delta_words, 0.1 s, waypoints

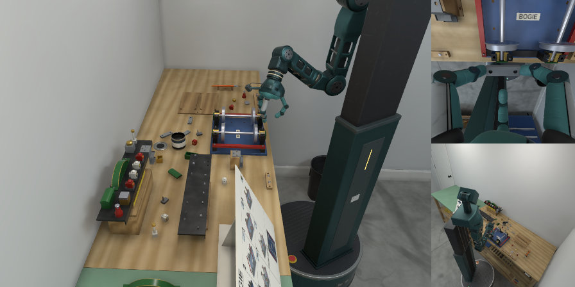R 221 704 1188, -1 100 0, 52 0 85, 58, tips 0 -41 149, 35 20 148, -27 16 146. Base. Camera 854, 1 58 82, 100 -1 0

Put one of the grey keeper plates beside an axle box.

R right 1 down 55 near 1 tipaway 0 close 15t500507498i494495498m501500500 B500500500
